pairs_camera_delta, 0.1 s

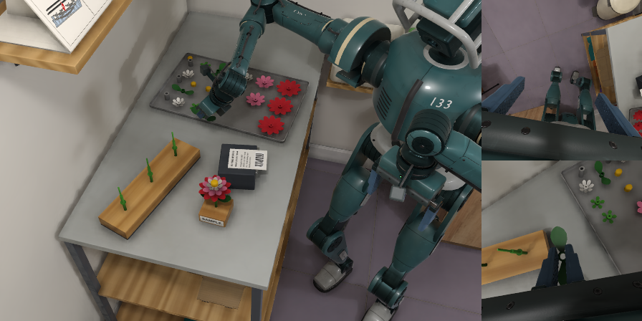R -114 -146 1486, -44 28 85, 59 -62 51, 12. L 309 89 969, 0 65 76, -69 -55 47, 110. Base. Camera 1197, 0 -65 -76

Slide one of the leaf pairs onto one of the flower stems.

R: position x=-35 y=+27 z=-35 rotation rx=-0.2 ry=-5.1 rz=-5.2 grip=-12 | L: position x=+0 y=+0 z=+0 | base forward=+0 left=+0 turn_left=+0.0
